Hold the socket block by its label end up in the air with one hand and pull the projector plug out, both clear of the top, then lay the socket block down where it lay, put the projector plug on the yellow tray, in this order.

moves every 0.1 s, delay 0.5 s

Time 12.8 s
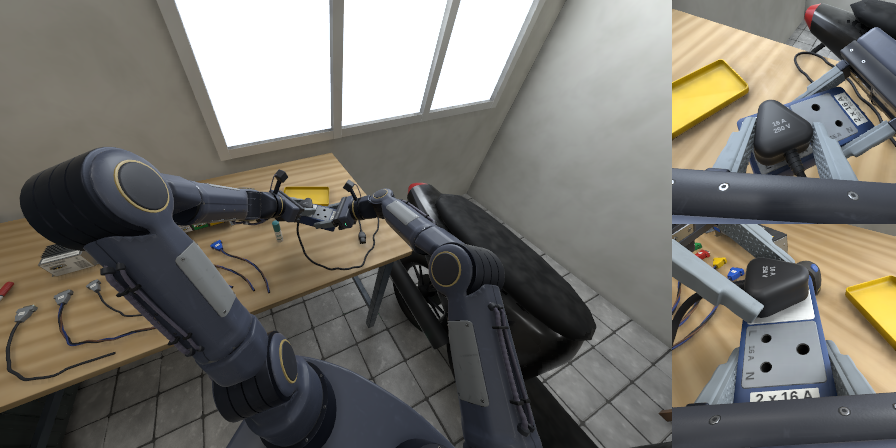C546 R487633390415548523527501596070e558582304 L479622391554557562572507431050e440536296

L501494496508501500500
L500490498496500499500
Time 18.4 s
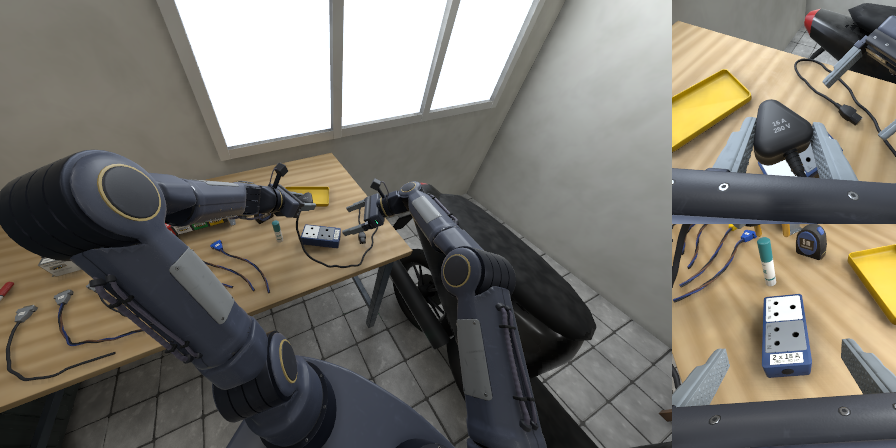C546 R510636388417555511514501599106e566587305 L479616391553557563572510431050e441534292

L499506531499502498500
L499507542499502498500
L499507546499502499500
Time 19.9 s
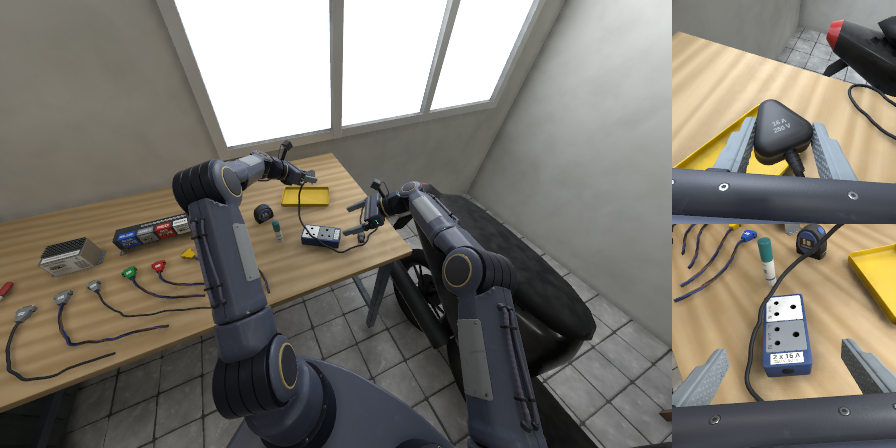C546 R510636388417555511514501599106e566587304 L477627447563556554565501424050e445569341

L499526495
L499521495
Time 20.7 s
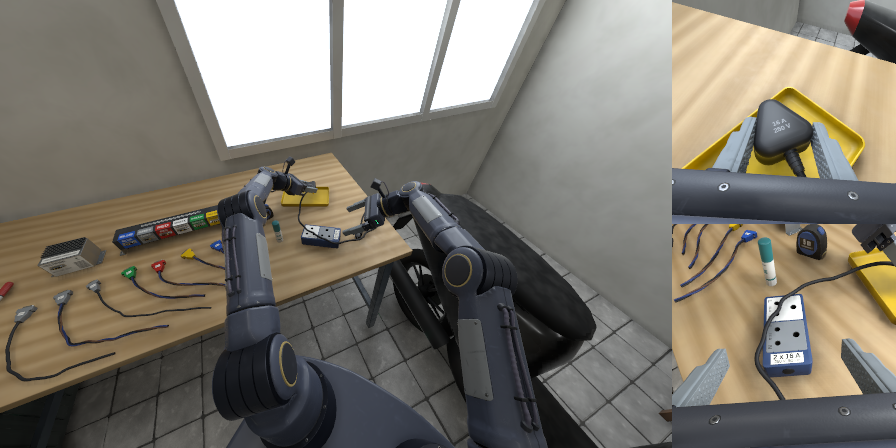C546 R510636388417555511514501599106e566587304 L475652455564556553564499423050e445592350

hold
hold
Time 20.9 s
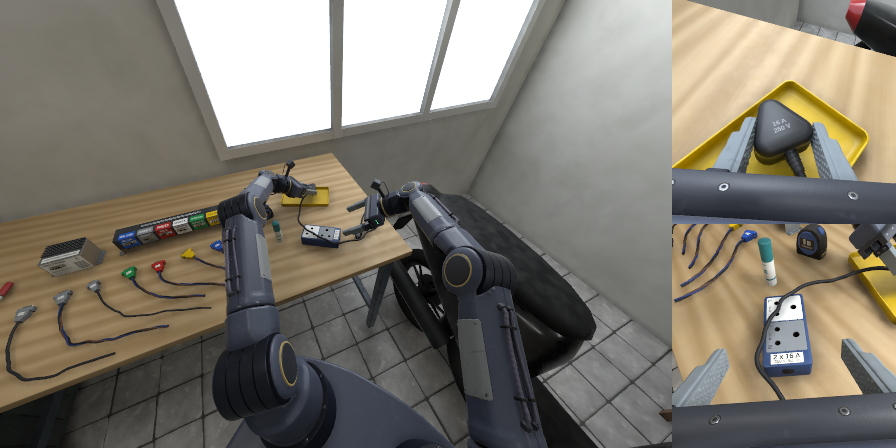C546 R510636388417555511514501599106e566587304 L475653455564555553564500423050e445592350

hold
hold
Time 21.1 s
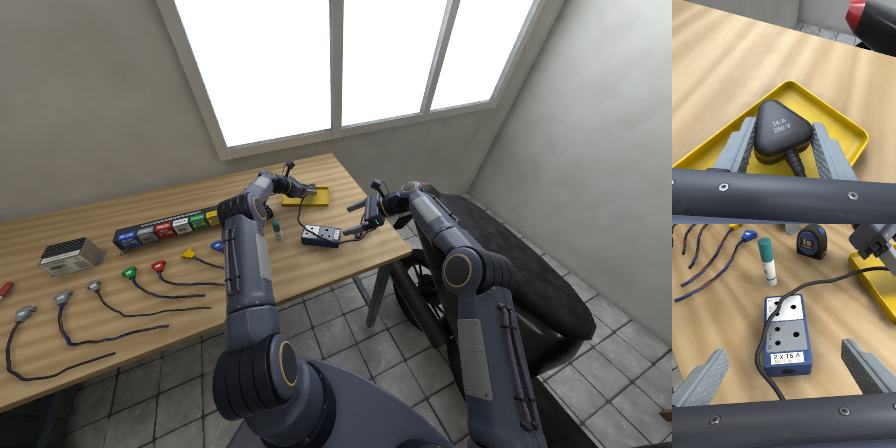C546 R510636388417555511514501599106e566587305 L475653455564555553564500423050e445592350

hold
L500494498
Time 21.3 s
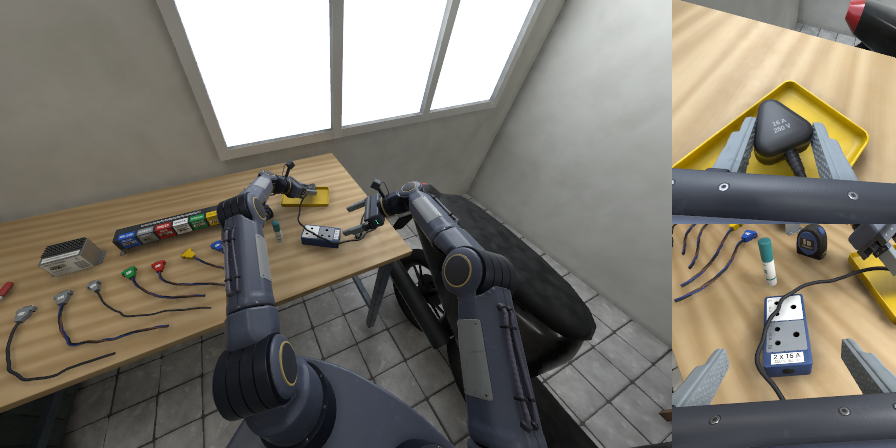C546 R510636388417555511514501599106e566587305 L475653455564555554564500423051e444592350

L498485496
L494475493
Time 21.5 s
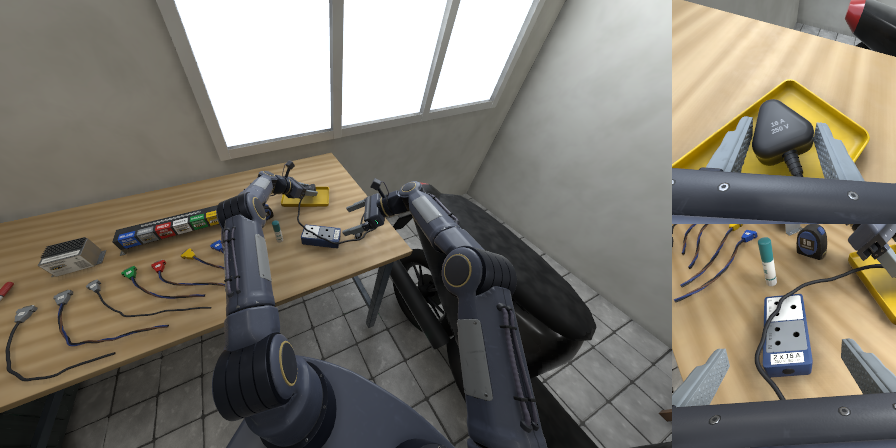C546 R510636388417555511514501599106e566587304 L475654454564555553564499423077e444593350

L490467489
L486462486
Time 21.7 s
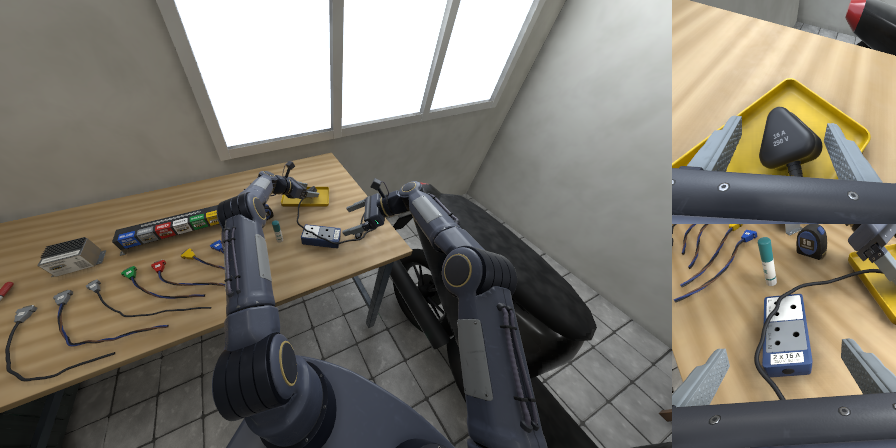C546 R510636388417555511514501599106e566587304 L475654454564555553564500423077e445593350

L483463485
L483469485
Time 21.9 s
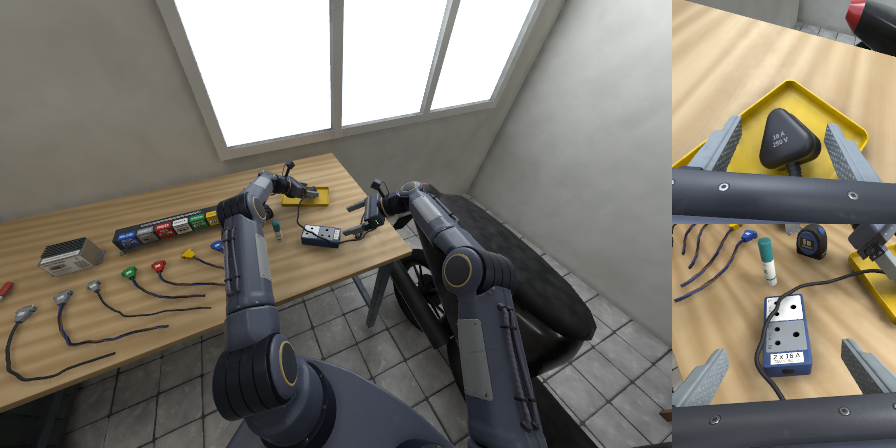C546 R510636388417555511514501599106e566587304 L474650454564555553564500423077e444590349

L486475486
L490481489
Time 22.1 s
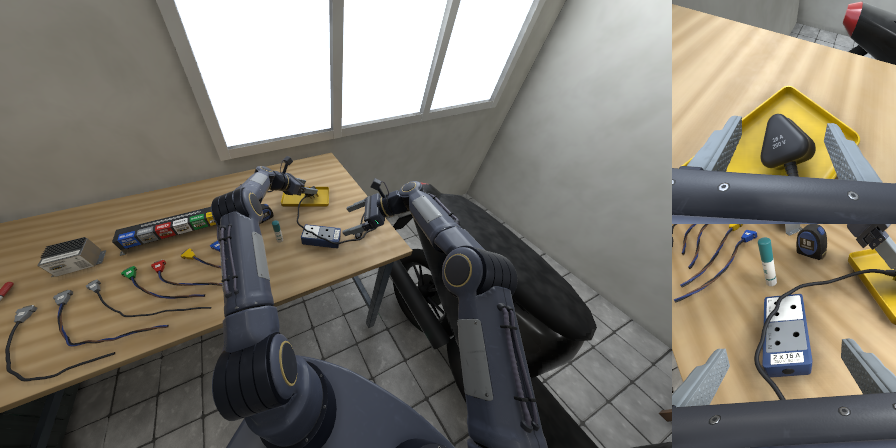C546 R510636388417555511514501599106e566587304 L471642451564555553564500423077e443585347

L495490494
L499497497
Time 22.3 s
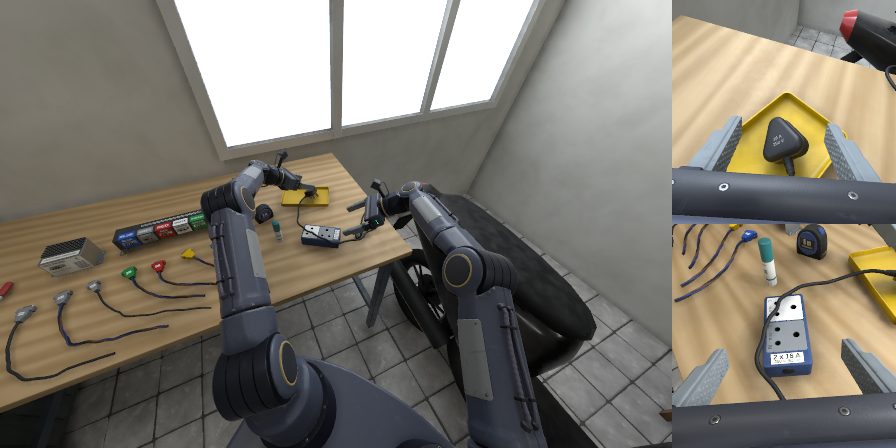C546 R510636388417555511514501599106e566587304 L467635449564555554564500423077e441578344

hold
hold
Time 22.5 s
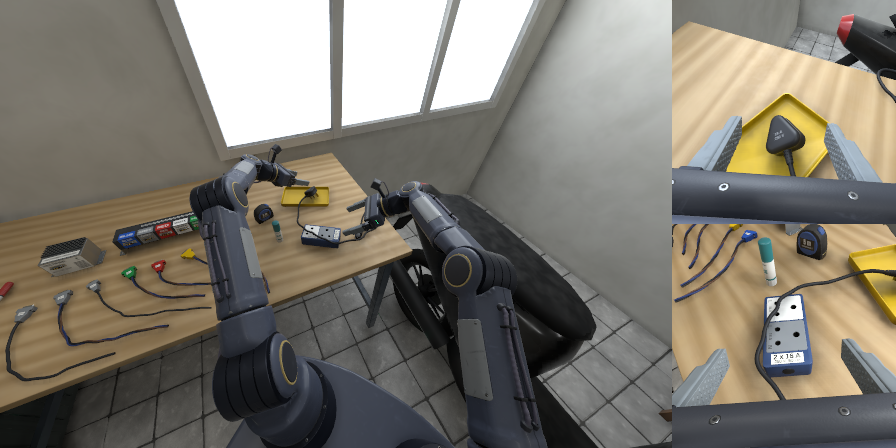C546 R510636388417555511514501599106e566587304 L465631446564555553564500423077e439574341

hold
hold
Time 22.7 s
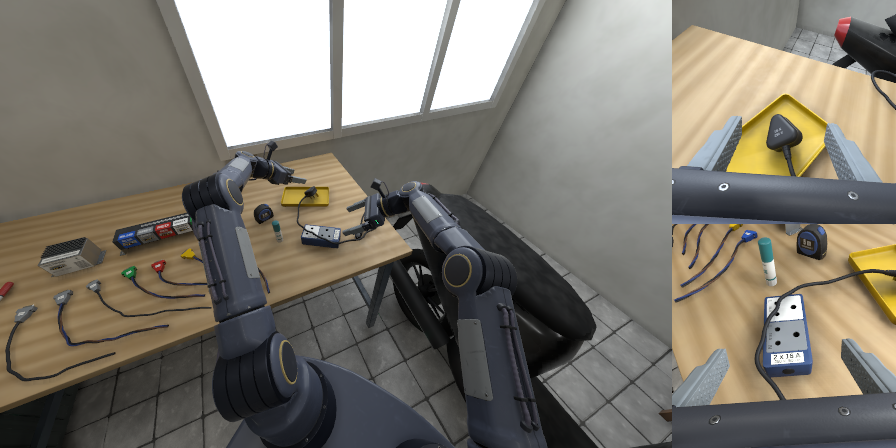C546 R510636388417555511514501599106e566587305 L464629445564555553564500423077e439572340

hold
hold
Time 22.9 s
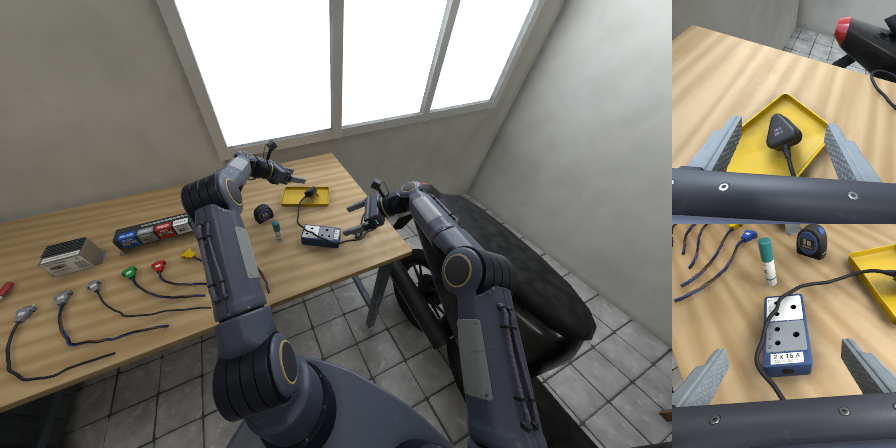C546 R510636388417555511514501599106e566587304 L464629445564555553564500423077e439572340

hold
hold
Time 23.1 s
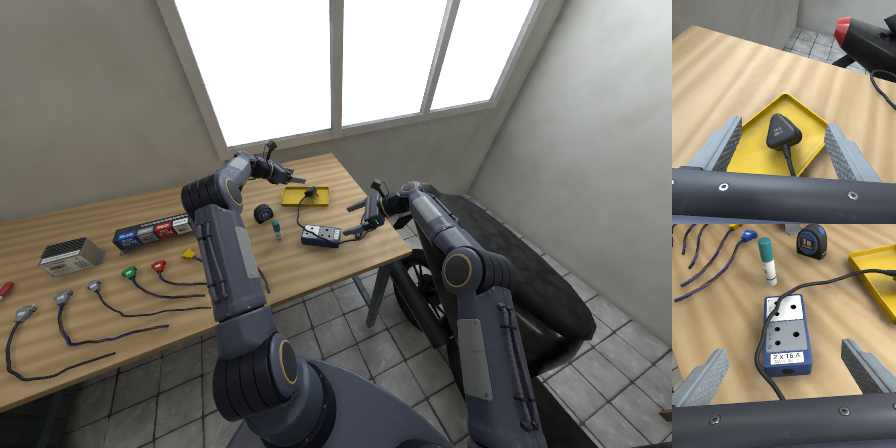C546 R510636388417555511514501599106e566587304 L464629445564555553564500423077e439572340

hold
hold
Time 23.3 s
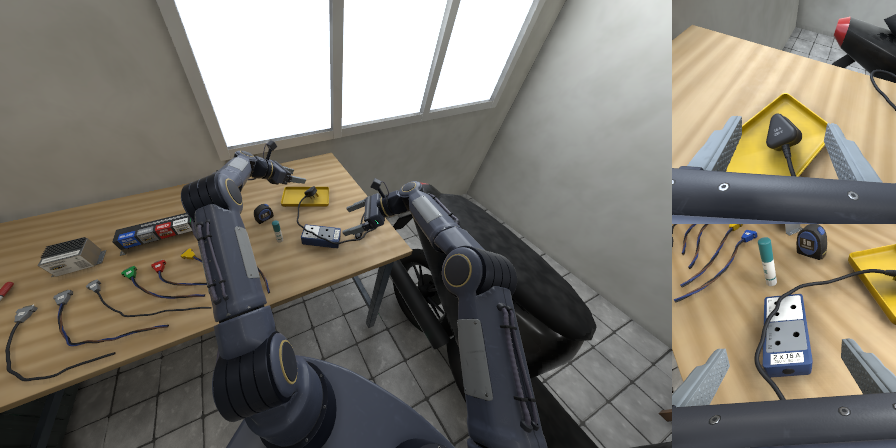C546 R510636388417555511514501599106e566587304 L464629445564555553564500423077e439572340

hold
hold
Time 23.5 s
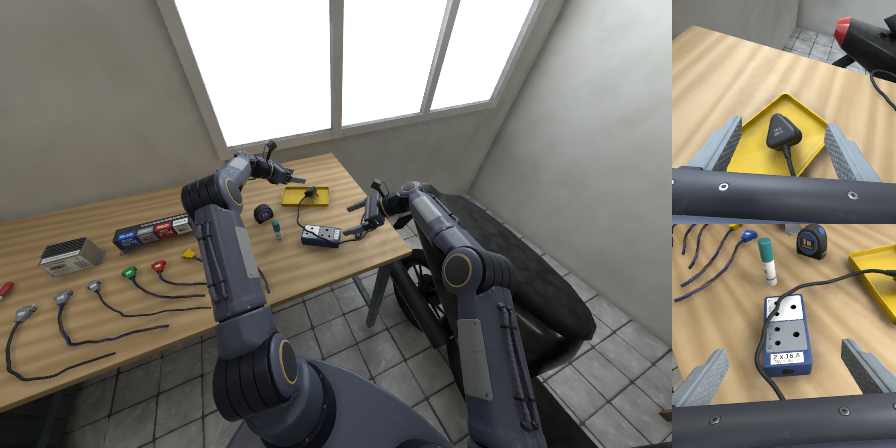C546 R510636388417555511514501599106e566587304 L464629445564555553564500423077e439572340

done
